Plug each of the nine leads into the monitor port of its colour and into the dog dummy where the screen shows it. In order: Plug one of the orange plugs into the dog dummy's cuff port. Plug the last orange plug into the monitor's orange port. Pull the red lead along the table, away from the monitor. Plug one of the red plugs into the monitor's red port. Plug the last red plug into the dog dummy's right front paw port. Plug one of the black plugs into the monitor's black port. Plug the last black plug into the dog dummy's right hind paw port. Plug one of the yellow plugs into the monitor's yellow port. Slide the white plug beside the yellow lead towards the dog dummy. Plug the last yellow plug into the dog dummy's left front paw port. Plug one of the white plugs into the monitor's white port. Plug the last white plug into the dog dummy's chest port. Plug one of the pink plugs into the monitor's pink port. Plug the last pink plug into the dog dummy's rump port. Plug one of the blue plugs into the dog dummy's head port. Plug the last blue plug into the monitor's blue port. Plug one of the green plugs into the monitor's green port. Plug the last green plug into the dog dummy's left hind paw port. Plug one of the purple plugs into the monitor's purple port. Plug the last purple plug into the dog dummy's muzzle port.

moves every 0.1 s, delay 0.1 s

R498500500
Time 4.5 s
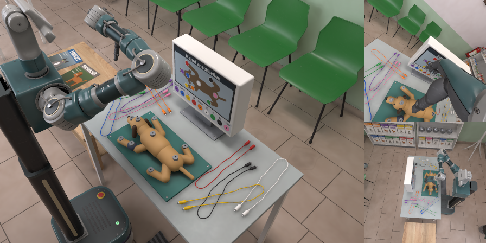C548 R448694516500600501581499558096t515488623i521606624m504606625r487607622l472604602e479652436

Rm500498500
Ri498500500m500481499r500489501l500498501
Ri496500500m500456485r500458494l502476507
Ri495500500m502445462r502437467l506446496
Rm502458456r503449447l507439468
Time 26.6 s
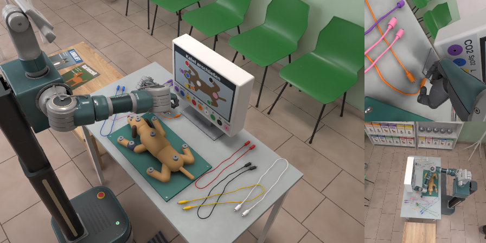C548 R489796535524592469580500560013t518527606i517567607m506543574r490540566l478539559e479709466

R492515509500502500500
R496514503
R499511499e496505504
R499509499
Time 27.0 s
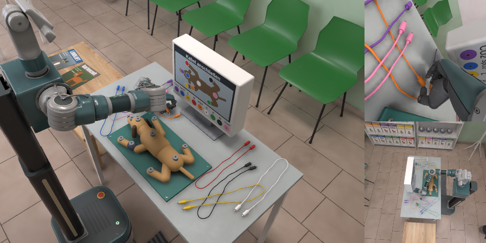C548 R486802539523592468582500557014t517527607i517567607m506543574r490540566l478539559e474715470

hold
hold
hold
R499501500
R499502500
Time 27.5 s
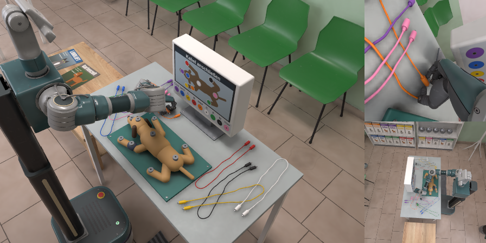C548 R486804539523592468582500558014t517527607i517567607m506543574r490540566l478539559e474716471

hold
Ri500501501
hold
Rt501500500
Rt501503500i500498501
Rt501505500i501496501
Ri500496501
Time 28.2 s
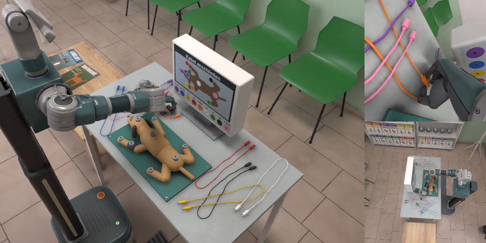C548 R486805539523592468582500558013t517527606i517567607m506543574r490540566l478539559e474716471

Rt500503500i500495500
Ri500495500
Rt500502500
Rt500502500i501496501
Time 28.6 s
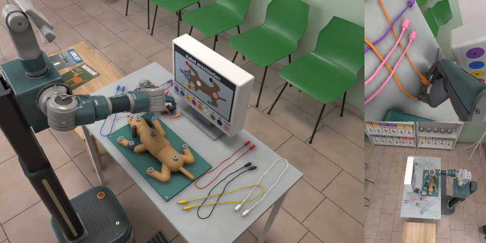C548 R486805539523592468582499558005t518532606i518561607m506543574r490540566l478539559e474716471

Rt500503500i500496501
Rt500501499i500498499
Rt501506496i501494496m500500498r500500498l501501498
Rt501512493i502489493m500500497r500500497
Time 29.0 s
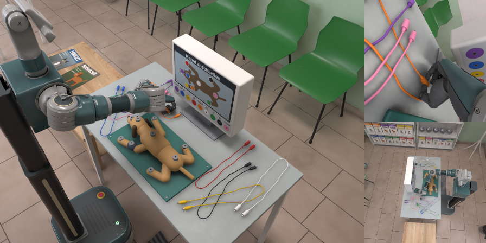C548 R486805539523592468582499558003t517533606i518559607m506543574r490540566l478539559e474716471

Rt502513493i503488493m500500497l501500497
Rt502513494i503487494m500500497r500500497l500500498
R498501500m500500497r500500497l500500498
Rm500500497r500500497l500500498
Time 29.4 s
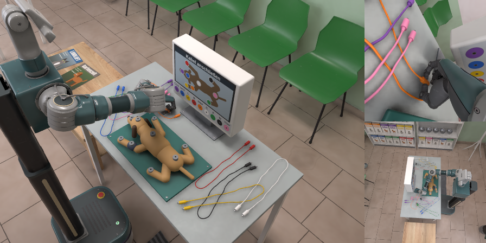C548 R486804539523592469582499557000t516535605i526556606m506543570r490540562l479540556e474715471

Rt504513494m500500497r500500497l501501498
hold
R497503500t505513493m500500497r500501497l500501498
R497500500
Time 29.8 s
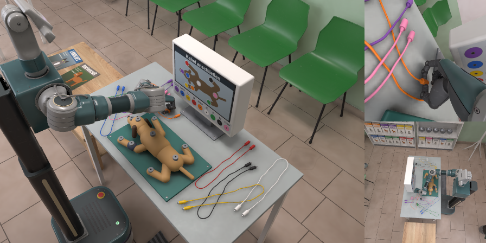C548 R487804539523592469582499557000t516535605i527555606m506543567r490540559l479541554e474716471

R497496500i495489493m500500497l500500498
R497495500499496500500
R497494500499491500500t505511495i496489493m500501498r499501498l500501498e506498490
R495495499499486500500t504506497i500493496e508501485
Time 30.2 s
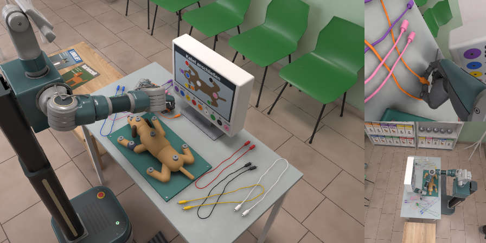C548 R486803539523592469581499559000t517535605i519558607m506543564r490541557l479541552e474715471

R495495499500482500500t502505498i501495498m500501499e509499484
R494496501500481500500r500502499
R494496502500480500500m500501500
R493498502500480500500t500506497i501495497r500501500
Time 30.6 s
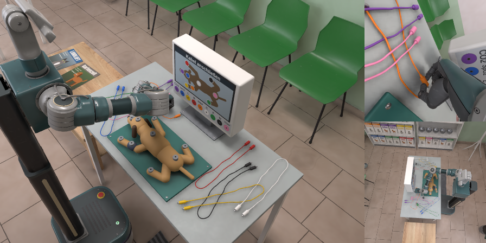C548 R484801539531592475562500578002t520534606i518558608m506545563r490543555l478542551e479713464

R493499501500481501500
R493500501500481501500e506492491
R494499501500481500500e506491491
R494499502501481500500e505493492
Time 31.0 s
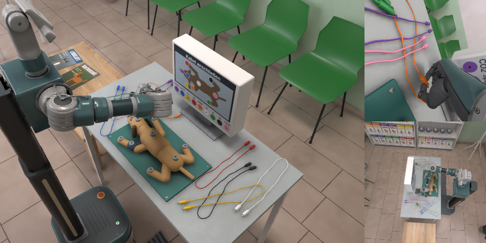C548 R482801540536592485538500592003t520534606i518558607m506545563r490543556l478542550e481710459

R494499503501481500500
R495500503500481500500
R497500503500481500500
R500500504500481501500
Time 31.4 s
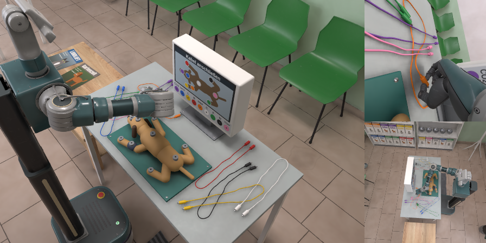C548 R481801542539592496511500599003t520534606i518558607m506545563r490543556l478542550e483707456

R502499504500481501500
R502499504500480500500t499505498
R502500503500480500500
R502500503500481500500
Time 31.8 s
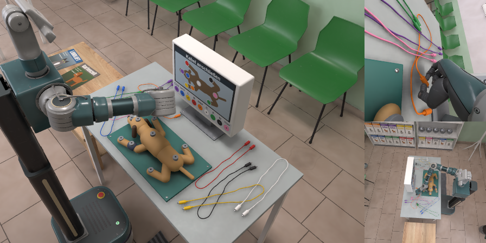C548 R482801544539592507483500599003t520534606i518558607m506545563r490543556l478542550e484703455

R503500504500481500500
R503500504500481501500
R504500504500481501500
R503499503500481500500
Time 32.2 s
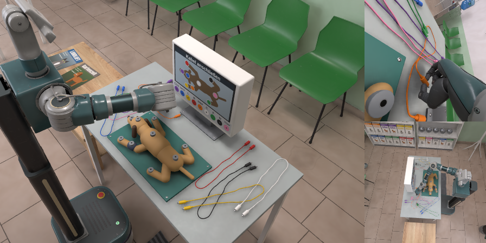C548 R483801546535592517457500590003t519534606i518558607m506545563r490543556l478542550e483698459

R503500503500481500500
R503500503500481500500e495499512
R503500503500481500500
R503501502500483500500e497509505
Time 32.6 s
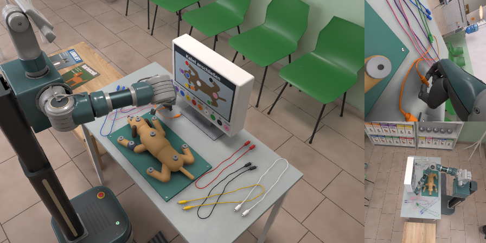C548 R485801548530592526434500575003t519534606i518558607m506545563r490543556l478542550e481696464

R503501503500486501500
R503505504500491501500e496515505
R503507506500496500500e496517504
R501506504
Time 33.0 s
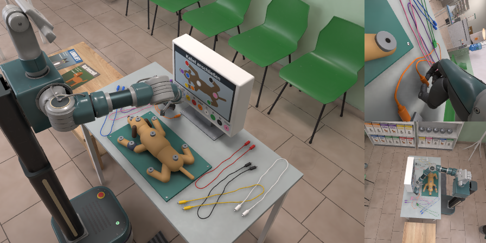C548 R486802549524592531422499562003t519534606i518558607m506545563r490543556l478542550e480701465

R500502501
hold
hold
Rt500503499i501497498
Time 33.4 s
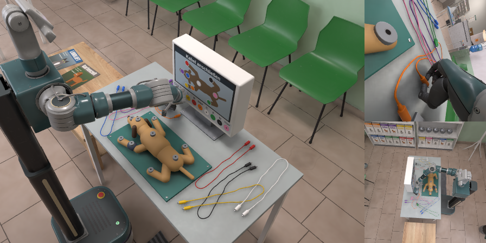C548 R487804550524592531422499562003t519534606i518558607m506545563r490543556l478542550e480702465

Rt499500500i500499500
Rt500499500i500501500
Rt500498500i499502500
Rt501497500i500502499
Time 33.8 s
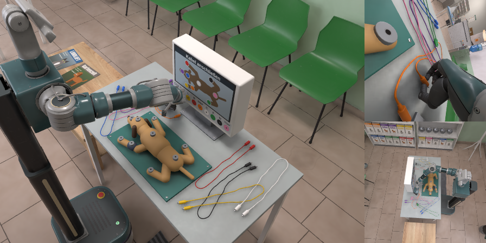C548 R487804550524592531422499562005t519533607i518559608m506545563r490543556l478542550e480702465

Rt501497501i500503500
Rt499495500i499506500m500499504r500498504l500499503
Rt498497499m500498507r500499504
Rt498498499m500498507r500498507l501498506
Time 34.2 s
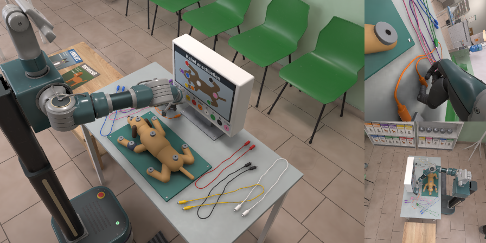C548 R487804550524592531422499562011t519528607i518564608m506544565r490542558l478541552e480702465

Rm500500506l500499503
Rm500500505r500500504
Rr500500502l500500502
Rr500500502
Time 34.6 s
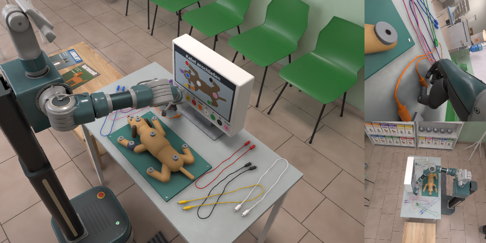C548 R487804550524592531422499562013t517527606i517566608m506543574r490541564l478540557e480702465

hold
Rr500500502l501500502
R494495496500499500500
R486488488e508489486
R482481483499495500500e509481482
